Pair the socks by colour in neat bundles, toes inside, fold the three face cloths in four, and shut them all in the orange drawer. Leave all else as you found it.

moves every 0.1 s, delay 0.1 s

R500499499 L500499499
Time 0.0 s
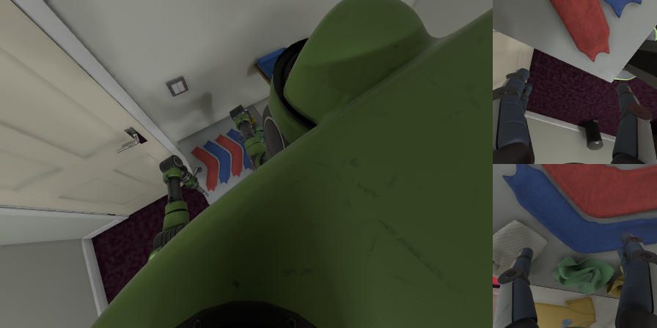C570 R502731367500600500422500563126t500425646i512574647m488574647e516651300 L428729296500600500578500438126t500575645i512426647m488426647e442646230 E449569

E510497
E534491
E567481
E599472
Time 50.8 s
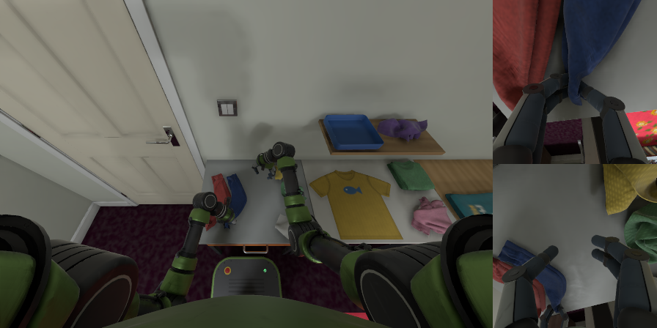C556 R521695367500600499594500467050t500466645i512533647m488533647e549653277 L475711307500600500597500475000t500506646i512492646m488492646e440658227 E500555

L505483508
L506481509500498500500
L506481511499497500500
L506482513498496500500
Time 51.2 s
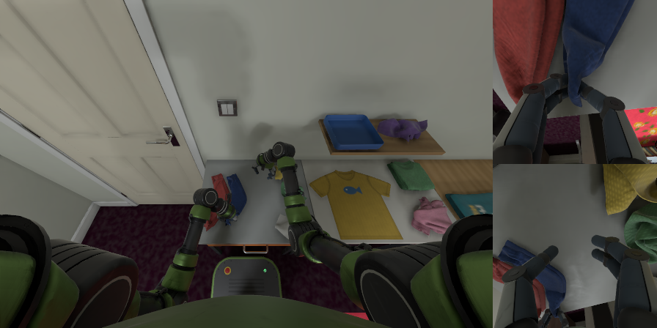C556 R521695367500600499594500467050t500466645i512533647m488533647e549653277 L476706310500600500597500477000t500506646i512492646m488492646e441659230 E500555

L507483515496495500500
L508484516494494501500
L508485517492494501500
L508486516491494501500
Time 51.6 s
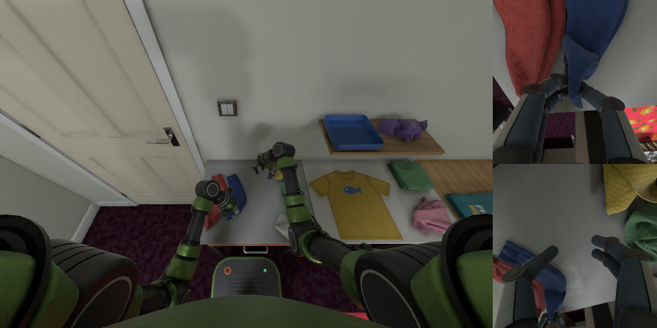C556 R521695367500600499594500467050t500466645i512533647m488533647e549653277 L478701314499600495598500482000t500506646i512492646m488492646e442659236 E500555

L508488516492494501500
L507489515493494501500
L506490512494495501500
L505492509496496501500
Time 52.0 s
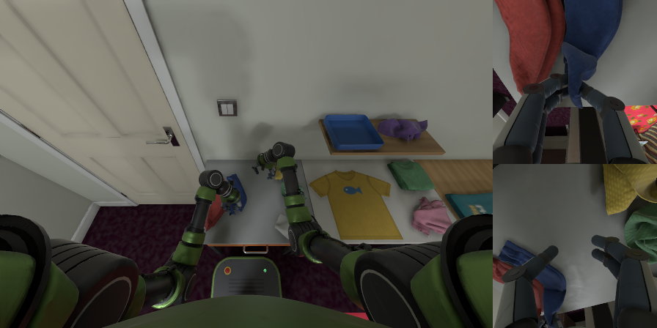C556 R521695367500600499594500467050t500466645i512533647m488533647e549653277 L481697320499599485599500489000t500506646i512492646m488492646e445659248 E500555

L503494505
L501497502499499500500
hold
L500499500
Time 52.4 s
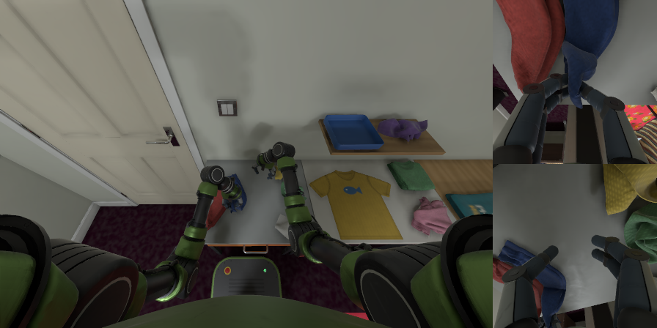C556 R521695367500600499594500467050t500466645i512533647m488533647e549653277 L482695321499599483600500491000t500506646i512492646m488492646e445659250 E500555

hold
hold
L501500503499500500500
L502501507497499500500
L503502512493498500500
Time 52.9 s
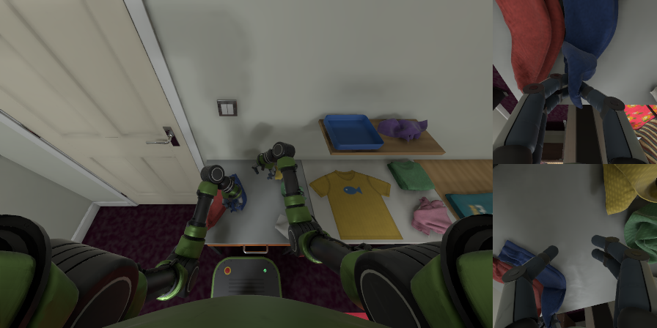C556 R521695367500600499594500467050t500466645i512533647m488533647e549653277 L482696322499598482600500491000t500506646i512492646m488492646e446659252 E500555

L504503515490497501500
L505503519488497501500
L505504521488497501500
L505505522487497501500
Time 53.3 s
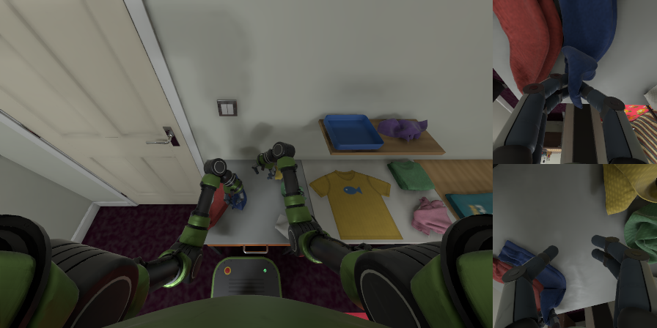C556 R521695367500600499594500467050t500466645i512533647m488533647e549653277 L483697327499596472600500494000t500506646i512492646m488492646e447658259 E500555

L505506522487497501500
L504508521487497501500
L504510521487498501500
L504513520487499500500
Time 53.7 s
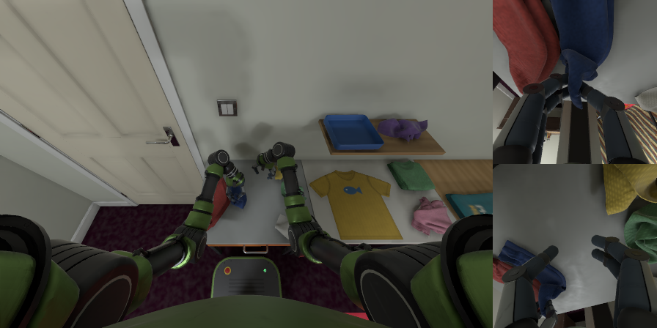C556 R521695367500600499594500467050t500466645i512533647m488533647e549653277 L485699335499590456600500498000t500506646i512492646m488492646e450653275 E500555

L504514519487500500500
L503514517488500500500
L502513515489500500500
L501512512491500500500
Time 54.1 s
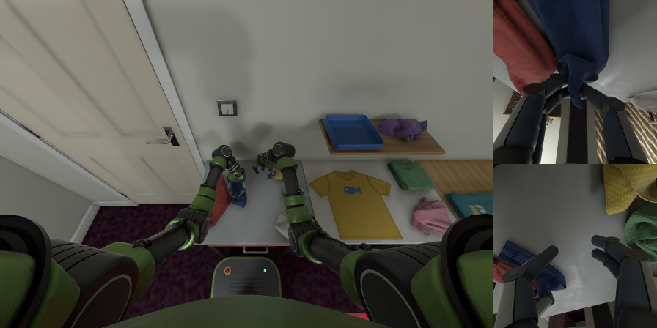C556 R521695367500600499594500467050t500466645i512533647m488533647e549653276 L486704341499582443600500498000t500506646i512492646m488492646e453647288 E500555

L501509509494500500500
L501505506
hold
hold
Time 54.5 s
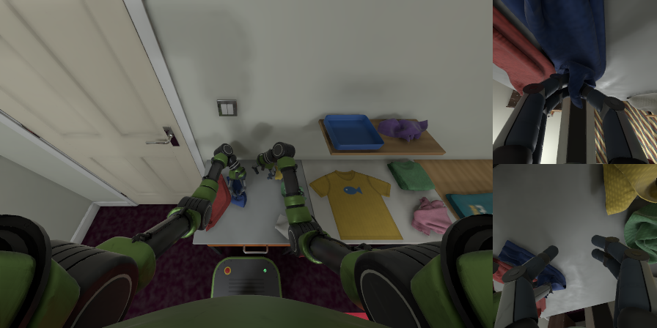C556 R521695367500600499594500467050t500466645i512533647m488533647e549653276 L486706343499579438600500498000t500506646i512492646m488492646e453643294 E500555

L500500499
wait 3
Lt500469480m500523488
Lt500481488i500513493m500512493
Lt500506498i500492499m500492499
Lt500525500i500478500m500477500
Lt500529501i500475501m500475501
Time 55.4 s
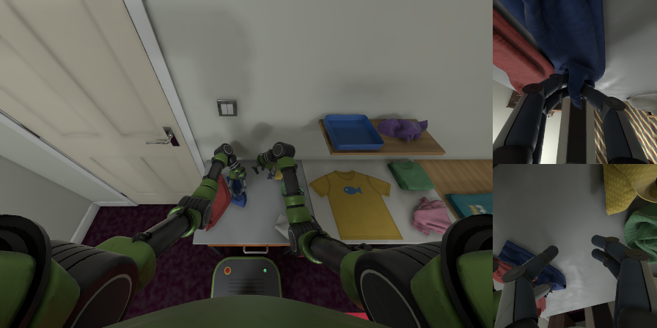C556 R521695367500600499594500467050t500466645i512533647m488533647e549653276 L486707343499579439600500498000t500506645i512491646m488491646e454642295 E500555

Lt500525501m500479501
Lt500510500i500491500m500491500
hold
Lt500499500
